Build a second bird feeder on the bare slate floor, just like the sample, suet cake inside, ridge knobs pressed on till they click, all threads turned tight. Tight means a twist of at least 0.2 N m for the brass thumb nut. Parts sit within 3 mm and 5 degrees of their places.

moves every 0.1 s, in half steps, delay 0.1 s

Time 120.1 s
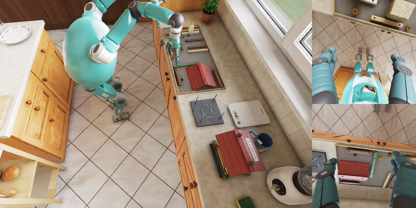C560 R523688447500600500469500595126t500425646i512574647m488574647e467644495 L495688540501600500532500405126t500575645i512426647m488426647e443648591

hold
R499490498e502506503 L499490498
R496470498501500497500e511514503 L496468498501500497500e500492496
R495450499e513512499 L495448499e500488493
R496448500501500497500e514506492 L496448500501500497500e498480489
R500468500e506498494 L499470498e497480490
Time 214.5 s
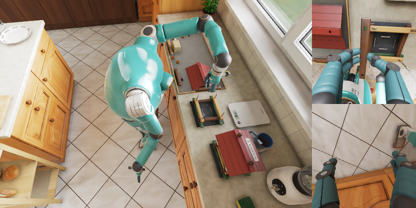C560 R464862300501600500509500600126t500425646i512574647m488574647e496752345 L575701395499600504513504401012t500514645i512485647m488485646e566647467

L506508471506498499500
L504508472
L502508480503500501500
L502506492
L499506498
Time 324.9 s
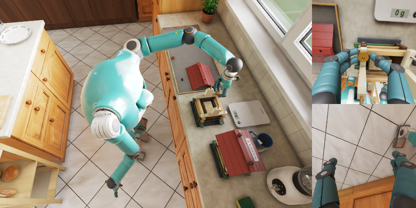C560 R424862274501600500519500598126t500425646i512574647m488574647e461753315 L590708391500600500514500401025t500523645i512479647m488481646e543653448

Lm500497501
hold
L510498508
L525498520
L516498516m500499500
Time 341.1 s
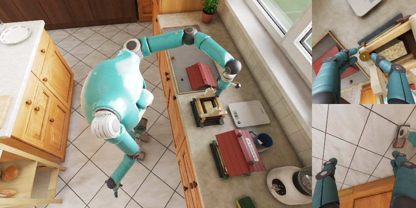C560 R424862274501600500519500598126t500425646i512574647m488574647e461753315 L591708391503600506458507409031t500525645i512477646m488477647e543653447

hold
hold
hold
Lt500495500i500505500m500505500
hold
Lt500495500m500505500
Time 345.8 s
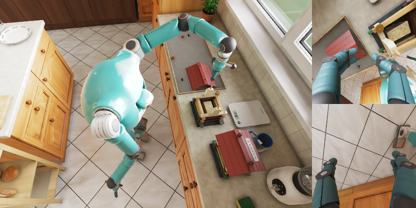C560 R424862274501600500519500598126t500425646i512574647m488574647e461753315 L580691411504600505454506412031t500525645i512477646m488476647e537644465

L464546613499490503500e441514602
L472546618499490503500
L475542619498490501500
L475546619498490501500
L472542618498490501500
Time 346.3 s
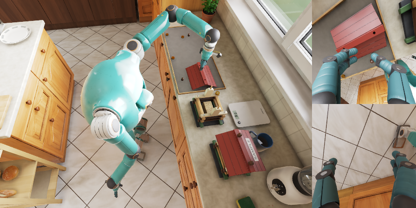C560 R424862274500600500519500598126t500425646i512574647m488574647e461753315 L571704443502600504462504408031t500525645i512477646m488476647e521648492

L468538616498490501500
L460538614498492501500
L444538607498492501500
L429538597498490501500
L411536582498490501500
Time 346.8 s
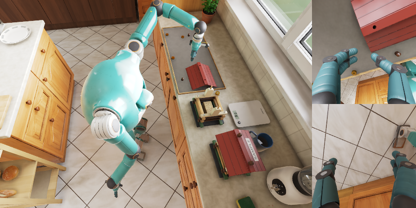C560 R424862274501600500519500598126t500425646i512574647m488574647e461753315 L560714473501600502470502405031t500525645i512477646m488476647e498649509

L400532567498490501500
L402530558498490501500e392484514
L411526550498492501500e405490507
L432520538
L451514527500498500500
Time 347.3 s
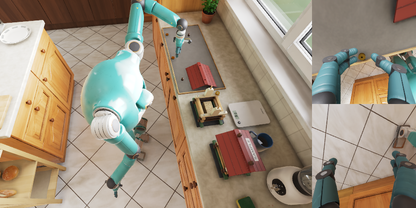C560 R424862274501600500519500598126t500425646i512574647m488574647e461753315 L536723490501600500478500402031t500525645i512477646m488476647e470645515

L473510513
hold
hold
hold
L499516498500498500500t500499500i500501500m500502499
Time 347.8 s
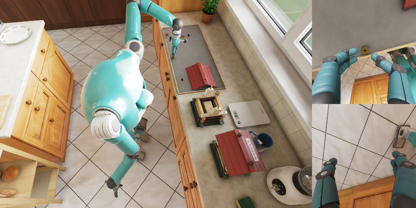C560 R424862274501600500519500598126t500425646i512574647m488574647e461753315 L531724493500600500479500402031t500525645i512477646m488476647e462644515

L496534498501496502500t500491497i500507498m500509497
L496540498t500498500i500501500m500502500
L497534499t500490497i500508498m500508498
L497526499t500502502i500498501m500498501
L500520500t500496499i500504499m500503499
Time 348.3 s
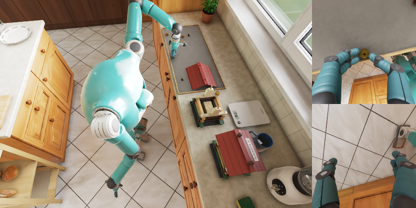C560 R424862274501600500519500598126t500425646i512574647m488574647e461753315 L530732493499600500480500402018t500518643i512483645m488483645e465644515

L500512500t500505502i500496501m500496501
Lt500504502i500497501m500497501
hold
Lt500503502
hold
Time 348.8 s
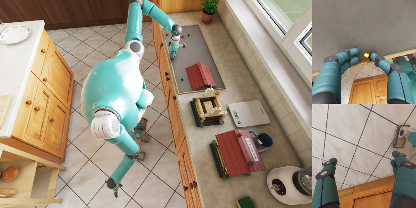C560 R424862274501600500519500598126t500425646i512574647m488574647e461753315 L530734492500600500480500402027t500524646i512480646m488480646e466644515

Lt500499500
hold
Lt500493499i500504500m500503500
Lm500504500
Lt500493499i500505500m500504500
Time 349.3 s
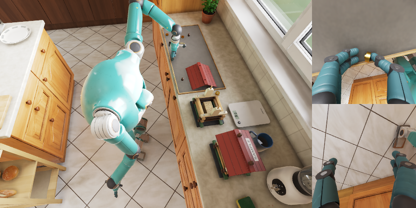C560 R424862274501600500519500598126t500425646i512574647m488574647e461753315 L530734492500600500480500402024t500522646i512481646m488481646e466644515

Lt500500499i500505500m500504500
Li500504500m500504500
Li500505500m500504500
Li500505500m500504500
Li500505500m500504500
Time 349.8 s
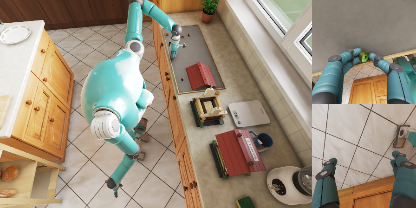C560 R424862274501600500519500598126t500425646i512574647m488574647e461753315 L530734493500600501480500402016t500521645i512487646m488486646e466644515

Li500505500m500504500
Li500505500m500505500
Li500505500m500505500
Li500504500m500505500
Lt500498500i500502499m500501500
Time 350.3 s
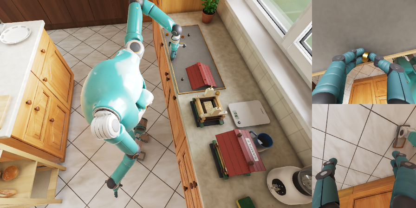C560 R424862274501600500519500598126t500425646i512574647m488574647e461753315 L530734493500600501480501402010t500521645i512493647m488493647e466644515

Lt500494498i500504497m500503498
Lt500490497i500506497m500505497
Lm500506497
L500496500i500505498
L503480498i500506498m500506498
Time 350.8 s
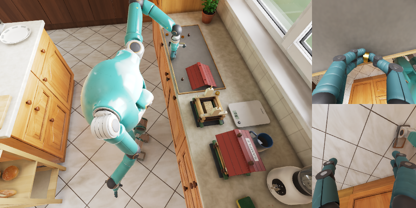C560 R424862274501600500519500598126t500425646i512574647m488574647e461753315 L530734493500600501480500402005t500518645i512496646m488494646e466644515

L509460495498498501500
L527442482498492501500t500492497
L548432467500484500500t500491497i500506497m500507497
L569426452500476500500
L581426444500470500500i500507497
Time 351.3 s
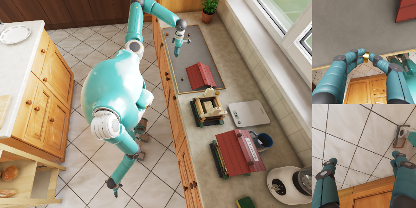C560 R424862274501600500519500598126t500425646i512574647m488574647e461753315 L537721487500600500489500401005t500518645i512496646m488495646e469644515

L583428435501466502500
L580430428501466502500
L573436418500468500500
L565444404500468500500
Re500502500 L554452394500466500500e596496451
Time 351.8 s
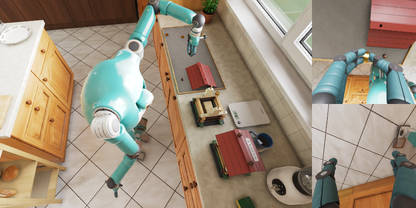C560 R424862274500600500519500598126t500425646i512574647m488574647e461753315 L558702467499600500520500402005t500518645i512497646m488495646e494647510

L547458389500466500500e591488442
L539462385502468499500
L530468381500468500500
L518472376500466500500
L505476374500466500500
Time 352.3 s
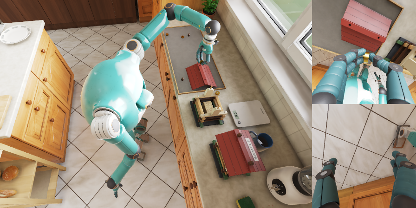C560 R424862274500600500519500598126t500425646i512574647m488574647e461753315 L568691436499600500549500413005t500518645i512497646m488495646e519646494

L495484373500468500500e555480419
L489494374500468500500
L483506376500466500500
L478522379500466500500
L476532391499470498500
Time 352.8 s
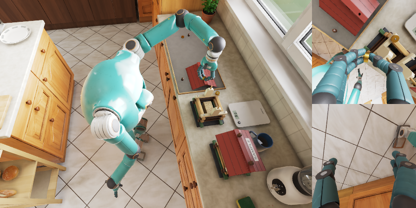C560 R424862274500600500519500598126t500425646i512574647m488574647e461753315 L565690402499600500573501432005t500518645i512497646m488495646e533642471

L475542410499476498500
L483546443498484501500t500490497i500505498
L491544473e510512482
L498528492
hold
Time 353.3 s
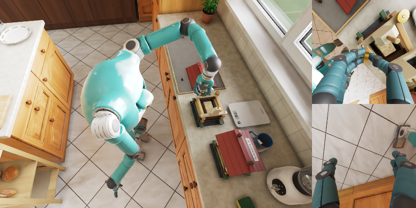C560 R424862274500600500519500598126t500425646i512574647m488574647e461753315 L561701384499600500583501444005t500518645i512496646m488495646e540644456

L500498500
hold
hold
hold
L503482512499500498500
L507466528
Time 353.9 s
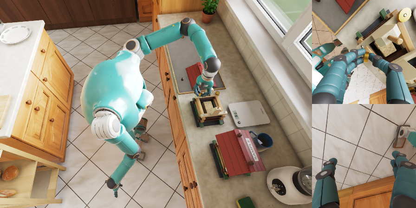C560 R424862274501600500519500598126t500425646i512574647m488574647e461753315 L561701385499600499583500444005t500518645i512496646m488495646e540645456

L514458556496504493500
L522460582494508490500
L526466603491508489500
L525474615490508487500
L521488620489510485500e432506605
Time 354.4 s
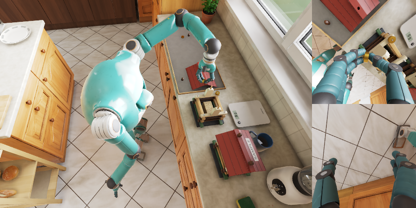C560 R424862274501600500519500598126t500425646i512574647m488574647e461753315 L566691405507600493579491440005t500518645i512496646m488495646e533642473

L518500622492510486500e425508597
L513512622490508487500e416514593
L506522621490508487500
L499532621490510487500
L492538618489510485500
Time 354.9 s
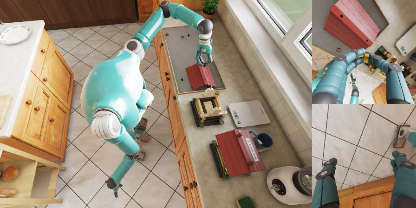C560 R424862274501600500519500598126t500425646i512574647m488574647e461753315 L571693437518597483572475435005t500518645i512496646m488495646e512646500

L486546615487508486500
L481554611487508486500
L474564603488510488500
L470572596488510488500
L467580591488508488500
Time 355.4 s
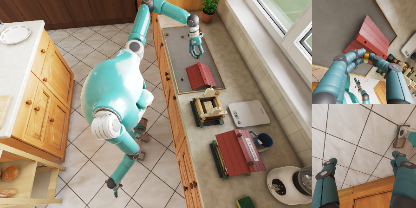C560 R424862274501600500519500598126t500425646i512574647m488574647e461753315 L566708467527591470562459433005t500518645i512496646m488495646e484647513

L467582582488508488500
L471578566491508489500
L480572549493506492500
L490558527
L496540509
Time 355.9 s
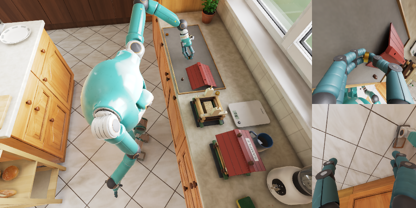C560 R424862274501600500519500598126t500425646i512574647m488574647e461753315 L560729485533585459554448434005t500517645i512496646m488495646e473646515

L498520501
hold
L500500500
hold
L500502500
L502506499
L501508497499502498500
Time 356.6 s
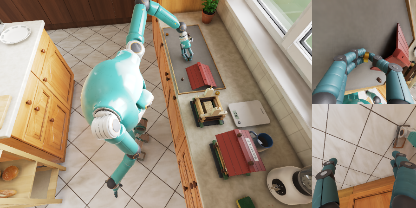C560 R424862274501600500519500598126t500425646i512574647m488574647e461753315 L559733485532585459553448433005t500518645i512496646m488495646e475647515

L502508499t500490496m500506498
L500508500
L500510500
L500510500
L500498500
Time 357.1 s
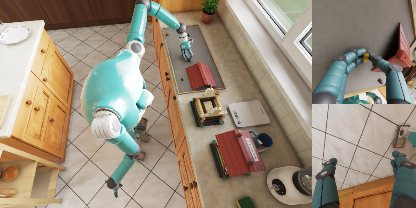C560 R424862274501600500519500598126t500425646i512574647m488574647e461753315 L560735485533585459552447433004t500517645i512496646m488495646e476647515

Lm500504499
hold
Lm500506498
hold
hold
